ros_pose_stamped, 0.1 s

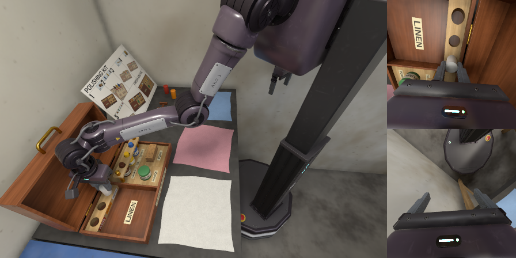R 153 -188 933, 0 0 -100, 0 100 0, 110. L 210 704 894, 0 0 -100, 67 75 0, 27. Base. Camera -237 602 1508, 56 -37 -74, -60 -80 -5
right_pose: {position: {x: 0.1526, y: -0.1880, z: 0.9332}, orientation: {x: 0.000, y: -1.000, z: 0.000, w: 0.001}}
right_gripper: {position: 0.1100}
left_pose: {position: {x: 0.2101, y: 0.7044, z: 0.8936}, orientation: {x: 0.356, y: 0.934, z: -0.001, w: 0.003}}
left_gripper: {position: 0.0274}
base: {forward: 0.0000, left: 0.0000, turn_left: 0.000}

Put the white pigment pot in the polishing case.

right_pose: {position: {x: 0.1525, y: -0.1882, z: 0.9332}, orientation: {x: 0.000, y: -1.000, z: 0.000, w: 0.001}}
left_pose: {position: {x: 0.2100, y: 0.7041, z: 0.8900}, orientation: {x: 0.356, y: 0.934, z: -0.001, w: 0.003}}
left_gripper: {position: 0.0000}
base: {forward: 0.0000, left: 0.0000, turn_left: 0.001}
